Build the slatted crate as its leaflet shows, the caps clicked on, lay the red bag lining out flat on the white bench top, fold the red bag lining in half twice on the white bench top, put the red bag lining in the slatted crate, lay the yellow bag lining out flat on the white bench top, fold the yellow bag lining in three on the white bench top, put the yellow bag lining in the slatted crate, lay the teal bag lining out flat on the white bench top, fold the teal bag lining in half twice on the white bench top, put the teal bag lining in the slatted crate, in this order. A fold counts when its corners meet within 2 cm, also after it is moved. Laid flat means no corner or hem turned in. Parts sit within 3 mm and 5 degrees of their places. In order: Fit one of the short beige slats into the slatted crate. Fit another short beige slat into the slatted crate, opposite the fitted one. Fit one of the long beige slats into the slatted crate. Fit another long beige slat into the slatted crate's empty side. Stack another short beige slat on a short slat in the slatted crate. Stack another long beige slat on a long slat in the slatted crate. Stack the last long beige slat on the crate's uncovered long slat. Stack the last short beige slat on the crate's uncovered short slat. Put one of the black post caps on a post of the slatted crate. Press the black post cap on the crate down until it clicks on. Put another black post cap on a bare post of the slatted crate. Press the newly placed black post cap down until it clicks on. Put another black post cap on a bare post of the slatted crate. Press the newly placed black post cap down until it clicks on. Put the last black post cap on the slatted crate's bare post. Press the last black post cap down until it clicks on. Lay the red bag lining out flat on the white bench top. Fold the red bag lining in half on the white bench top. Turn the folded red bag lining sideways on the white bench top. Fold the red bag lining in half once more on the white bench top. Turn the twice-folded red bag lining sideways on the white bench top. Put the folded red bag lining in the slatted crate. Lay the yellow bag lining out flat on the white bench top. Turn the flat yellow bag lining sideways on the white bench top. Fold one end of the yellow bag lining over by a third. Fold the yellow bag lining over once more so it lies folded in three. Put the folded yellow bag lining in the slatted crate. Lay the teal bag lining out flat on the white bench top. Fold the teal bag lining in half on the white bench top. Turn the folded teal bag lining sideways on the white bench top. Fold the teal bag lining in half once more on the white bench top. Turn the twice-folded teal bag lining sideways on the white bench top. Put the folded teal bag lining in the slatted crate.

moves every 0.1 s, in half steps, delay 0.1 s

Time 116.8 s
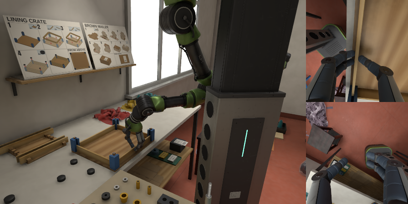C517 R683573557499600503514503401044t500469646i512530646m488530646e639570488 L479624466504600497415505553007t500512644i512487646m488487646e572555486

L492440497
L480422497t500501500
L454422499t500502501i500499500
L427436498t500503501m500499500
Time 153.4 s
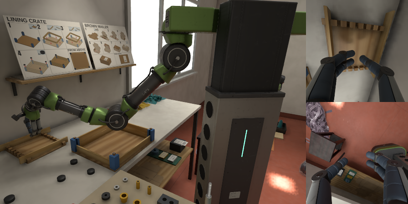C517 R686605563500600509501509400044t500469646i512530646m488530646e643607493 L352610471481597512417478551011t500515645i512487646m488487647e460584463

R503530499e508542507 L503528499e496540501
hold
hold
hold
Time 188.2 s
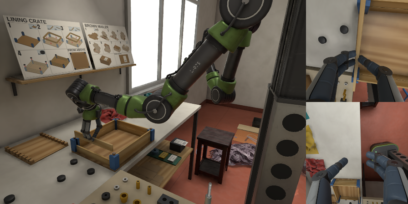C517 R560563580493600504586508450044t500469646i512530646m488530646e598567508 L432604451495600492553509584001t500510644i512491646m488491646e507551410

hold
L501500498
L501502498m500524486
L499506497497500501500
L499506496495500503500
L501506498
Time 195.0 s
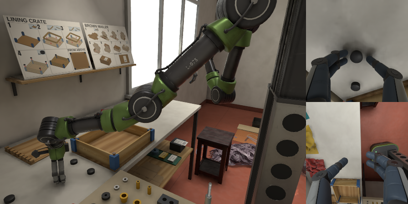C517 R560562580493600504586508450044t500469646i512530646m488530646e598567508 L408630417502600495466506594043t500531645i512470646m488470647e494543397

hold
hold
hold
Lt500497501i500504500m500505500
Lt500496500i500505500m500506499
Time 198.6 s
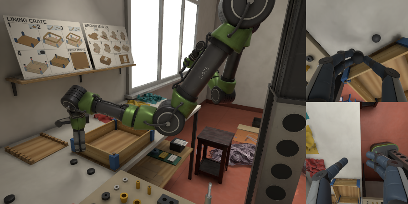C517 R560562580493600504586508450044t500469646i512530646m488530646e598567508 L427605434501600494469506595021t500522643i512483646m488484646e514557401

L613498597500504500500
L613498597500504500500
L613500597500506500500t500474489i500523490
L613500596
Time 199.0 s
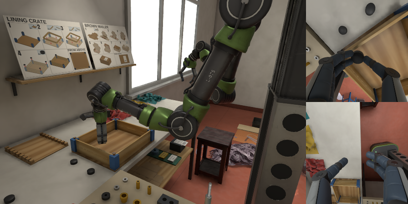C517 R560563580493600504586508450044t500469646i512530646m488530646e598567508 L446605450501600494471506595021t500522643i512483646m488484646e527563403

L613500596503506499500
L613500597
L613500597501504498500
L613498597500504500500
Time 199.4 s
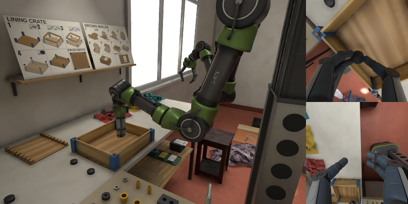C517 R560563580493600504586508450044t500469646i512530646m488530646e598567508 L464605467501600494474506596021t500522644i512484646m488484646e537565405

L613498596500504500500
L611498595502506501500
L608502592
L601504587503504499500
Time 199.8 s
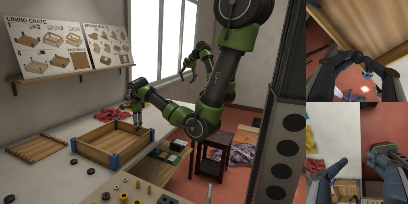C517 R560563580493600504586508450044t500469646i512530646m488530646e598567508 L485605485501600494476506597021t500522644i512484646m488484646e544566407

L587506574501504498500
L570506560
L550506540
L533504526
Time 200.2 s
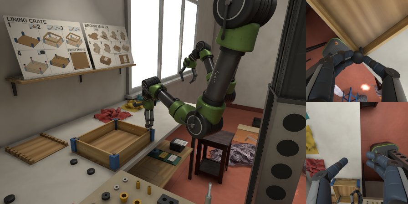C517 R560563580493600504586508450044t500469646i512530646m488530646e598567508 L497607496501600493478507597021t500522644i512484646m488484646e546566410

L517502512
hold
hold
L503500499
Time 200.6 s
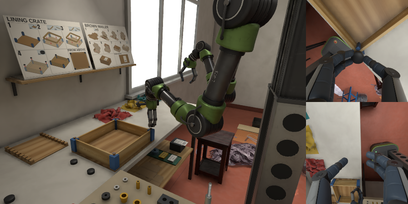C517 R560563580493600504586508450044t500469646i512530646m488530646e598567508 L499607498501600494478506597021t500522644i512484646m488484646e546566411

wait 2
L501502496
L501506496
L501512496
L501516496
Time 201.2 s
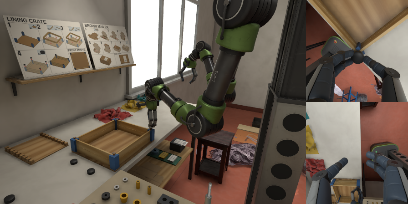C517 R560563580493600504586508450044t500469646i512530646m488530646e598567508 L499608498501600494478506597021t500522644i512484646m488484646e546566411

L501518496
L501520496
L501518496
L501514496
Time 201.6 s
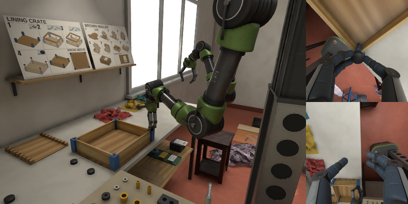C517 R560563580493600504586508450044t500469646i512530646m488530646e598567508 L499611497501600494478506597021t500522644i512484646m488484646e547566410

hold
Lt500475490i500523489
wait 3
L501500498
hold
L501498498t500480493i500518492m500517493
Lt500493498i500506498m500506498
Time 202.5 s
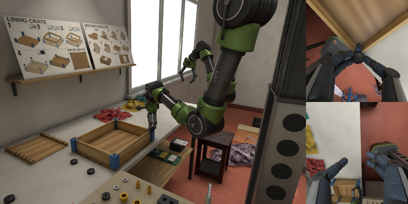C517 R560563580493600504586508450044t500469646i512530646m488530646e598567508 L499612497501600494478506597022t500523644i512484646m488484646e547566410

L501496496t500501500i500499500m500499500
Lt500502500i500498500m500498500
Lt500503500i500497500m500497500
Lt500503500i500496500m500497500
Lt500514501i500483500m500482500
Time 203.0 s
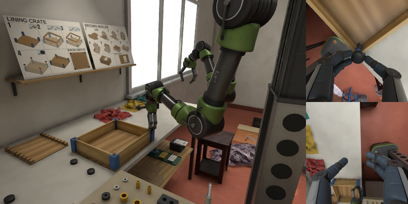C517 R560563580493600504586508450044t500469646i512530646m488530646e598567508 L499612497501600494478506597029t500527644i512480646m488481646e547566410

Lt500514501i500483500m500482500
Lt500509501i500486500
hold
Lm500498500
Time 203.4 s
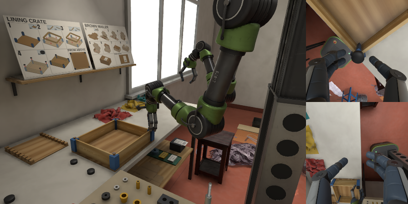C517 R560563580493600504586508450044t500469646i512530646m488530646e598567508 L500611497501600494478506597057t500538645i512465646m488464646e547566410

L503494499
L501488496
L502480494502500501500
L502476488
L505478479504500501500
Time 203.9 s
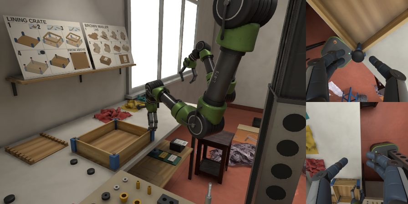C517 R560563580493600504586508450044t500469646i512530646m488530646e598567508 L500610497501600494478506597058t500538645i512464646m488463646e547566409

L508482471506500502500
L508490465506500502500
L509496461506500502500
L508502463506500502500
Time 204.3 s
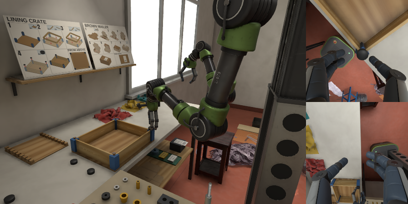C517 R560563580493600504586508450044t500469646i512530646m488530646e598567508 L501607493500600497478503598058t500538645i512464646m488463646e550567404

L507506467506500500500
L506512477
L504518482
L501522490
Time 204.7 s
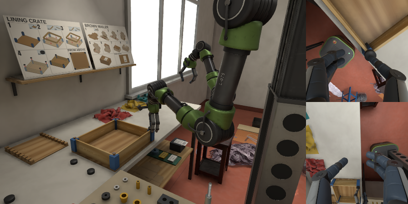C517 R560563580493600504586508450044t500469646i512530646m488530646e598567508 L502608488500600500478500598058t500538645i512464646m488463646e552568400

L501524492
L502526494
L503526492t500500501
hold
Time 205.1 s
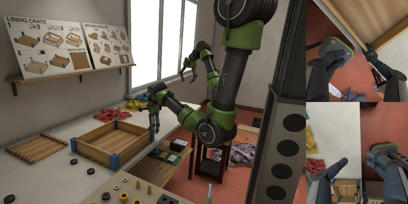C517 R561562580493600504586509450044t500469646i512530646m488530646e598567508 L502609488499600502478498598058t500538645i512464646m488463646e553568399

L501522492494500498500
Lt500500502
hold
hold
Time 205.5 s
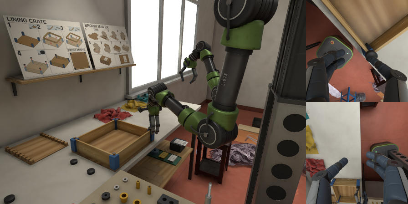C517 R561563580493600504586509450044t500469646i512530646m488530646e598567508 L502610488499600504478496598057t500538644i512464646m488463646e553568398

L502516494t500501502
L501510492
L494500487
L482492477
L460484461
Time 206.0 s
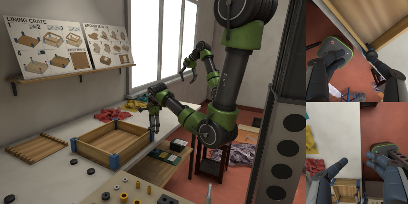C517 R561563580493600504586509450044t500469646i512530646m488530646e598567508 L502609487500600503479497598059t500539646i512464646m488463646e553568398

L441478444t500496500i500504500m500504500
L419480426t500494499i500505500m500505500
L406488411m500505500
L396494403t500497499i500500501m500501500
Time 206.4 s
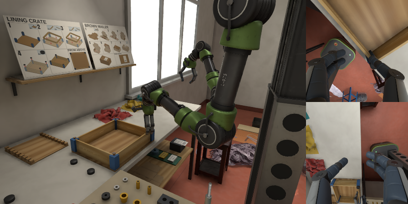C517 R560563580493600504586508450044t500469646i512530646m488530646e598567508 L491606478500600501478499598052t500536646i512467646m488466646e552568398

L392498400t500491498i500506499m500506499
L391500399t500497500i500502500m500503500
L391500399t500492498i500507499m500506499
L391498399t500502501i500500501m500500501
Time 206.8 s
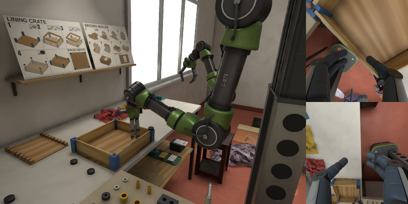C517 R560563580493600504586508450044t500469646i512530646m488530646e598567508 L473606462500600501478499598042t500530645i512470646m488471646e547568398

L391498398
L389498397
L391500399i500499500m500499500
L394506403
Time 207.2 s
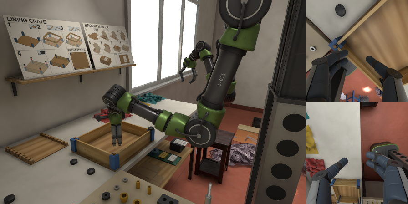C517 R560563580493600504586508450044t500469646i512530646m488530646e598567508 L455606446500600501478499598043t500531646i512470647m488470647e537566398

L402514410
L418536424
L438558441
L462576462
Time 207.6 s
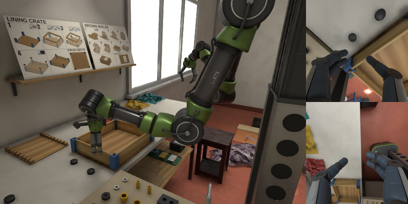C517 R560563580493600504586508450044t500469646i512530646m488530646e598567508 L440608433500600501478500598044t500531646i512470647m488470647e528563398

L480584478
L493574489
L499554496
L500530500
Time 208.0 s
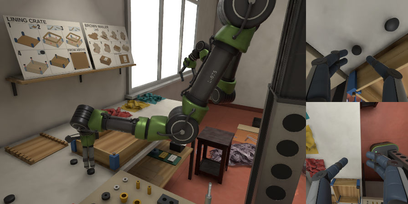C517 R560562580493600504586508450044t500469646i512530646m488530646e598567508 L435621428501600500478500598044t500531646i512470647m488470647e524562397

hold
L502504501
hold
hold
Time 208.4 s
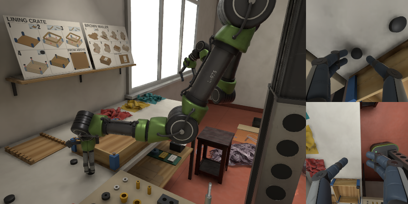C517 R560563580493600504586508450044t500469646i512530646m488530646e598567508 L435625428500600500478500598044t500531646i512470647m488470647e524562397

L501504498497500501500
L500508500494500500500
L498516499492500499500
L498520499492500497500
L500524500492500497500
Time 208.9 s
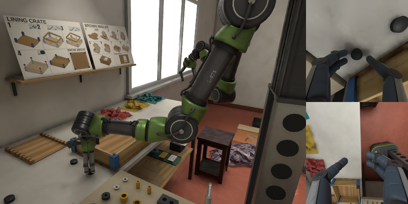C517 R560562580493600504586508450044t500469646i512530646m488530646e598567508 L435627428500600497478503598044t500531646i512470647m488470647e523562398

L500522500
L502516501
hold
hold
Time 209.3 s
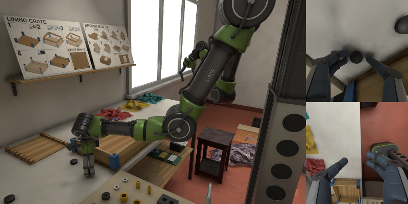C517 R560562580493600504586508450044t500469646i512530646m488530646e598567508 L435630429501600495478506597043t500531645i512470647m488470647e522561398

Lt500501500
hold
L503506497t500496500i500505500m500505500
hold
Li500505500m500505500
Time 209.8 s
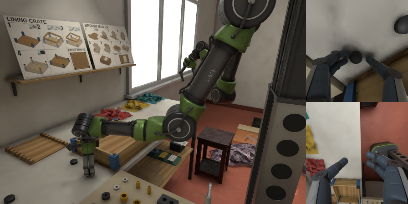C517 R560563580493600504586508450044t500469646i512530646m488530646e598567508 L434630429501600495478505598040t500529645i512472647m488472647e522561398

Lt500496500i500505500m500505500
Lt500496500i500505500m500505500
Lt500496500i500505500m500505500
Lt500496500i500505500m500505500
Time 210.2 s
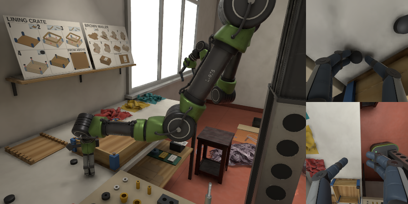C517 R560563580493600504586508450044t500469646i512530646m488530646e598567508 L434630429501600495478505598031t500527645i512478647m488478647e522561398

Lt500496500i500505500m500505500
Lt500496500i500505500m500505500
Lt500501500i500505500m500505500
Lt500499500i500501500m500501500
Lt500488497i500508497m500508497
L503506497t500476491i500516493m500516493
